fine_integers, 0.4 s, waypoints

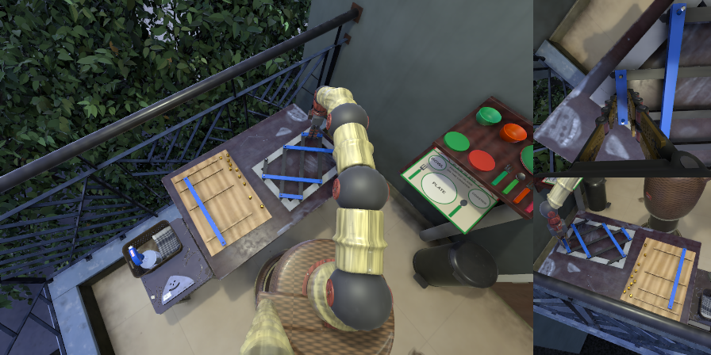R 818 22 662, 0 0 -100, -100 0 0, 20. Base. Camera 44 198 1682, 42 4 -91, 10 -99 0
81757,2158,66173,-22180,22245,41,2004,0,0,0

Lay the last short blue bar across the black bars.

81785,2123,66130,-22107,22291,48,3021,40,-35,-1
